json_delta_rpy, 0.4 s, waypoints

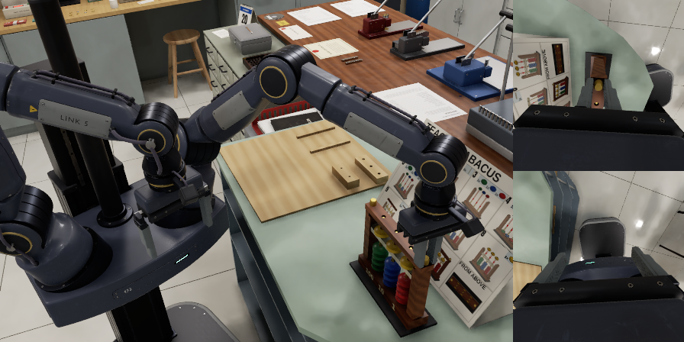R 309 16 1039, 0 0 -100, 0 -100 0, 110. L 601 368 942, 1 0 -100, -36 -93 0, 17. Base. Camera 927 -243 1613, -67 48 -57, 63 77 -9

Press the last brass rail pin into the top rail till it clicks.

{"right": {"position": {"x": -0.1, "y": 0.0, "z": 0.0}, "rotation": {"roll": 0.0, "pitch": -0.1, "yaw": 0.0}}, "left": {"position": {"x": -0.3, "y": 0.5, "z": 1.9}, "rotation": {"roll": 0.1, "pitch": 0.1, "yaw": 0.0}, "grip": 0.23}}
